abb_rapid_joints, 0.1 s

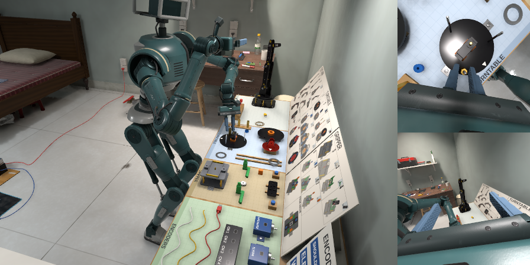R joints 55 48 -11 126 -72 58 -10, 381 -108 1293, 29 95 -7, 95 -29 9, 110. L joints 65 31 -93 114 -126 64 28, 387 6 823, 20 -34 -92, -86 -50 0, 22. Torso joints 393. Base. Camera 602 -1325 1547, -24 84 -49, 96 29 2
T_ROB_R: MoveAbsJ [54.7,48.2,-11.1,125.8,-71.7,58.1,-10.0], vmax, fine, tool0;
T_ROB_R: g_MoveTo 110.0;
T_ROB_L: MoveAbsJ [65.4,30.8,-93.2,113.8,-126.4,63.9,28.1], vmax, fine, tool0;
T_ROB_L: g_MoveTo 22.0;
Set_torso [392.8];
Set_base [0.0,0.0,0.0];

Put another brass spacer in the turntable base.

T_ROB_L: MoveAbsJ [66.8,30.9,-92.9,114.9,-125.2,64.8,28.6], vmax, fine, tool0;
Set_base [-0.1,-0.2,0.0];
